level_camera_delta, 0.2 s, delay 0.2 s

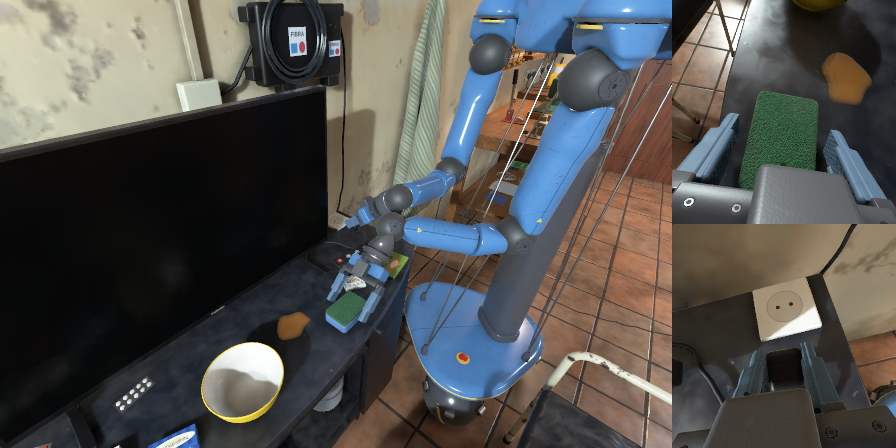R 61 580 891, -51 68 53, 72 0 69, 35. L 29 599 539, -49 67 -56, -75 0 66, 88. Camera 1370, 0 55 83, 100 0 0

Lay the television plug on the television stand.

R501509499500500500490 L498505498500500500500
